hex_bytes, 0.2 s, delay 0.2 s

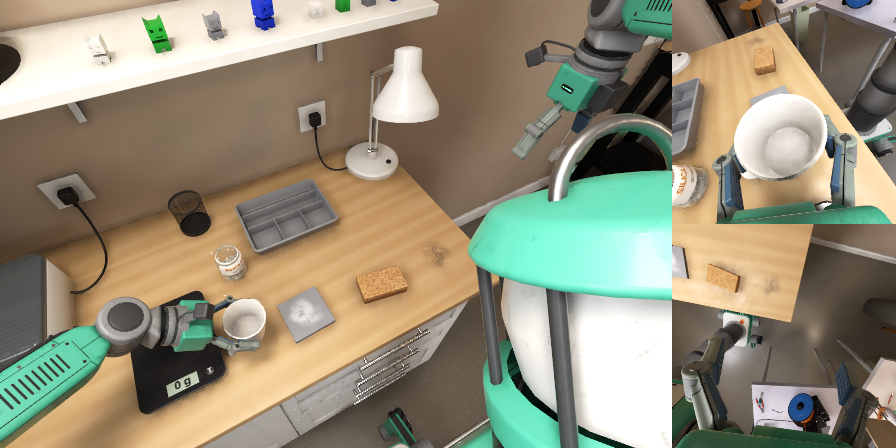R 353 371 461, 0 100 0, 89 0 45, 116. L -169 648 264, 77 58 26, 31 1 -95, 76. Base. Camera 1655, 0 79 62, 100 0 0

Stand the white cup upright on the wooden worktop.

8008008008008008000007188F794A80A8557F67B9800800800
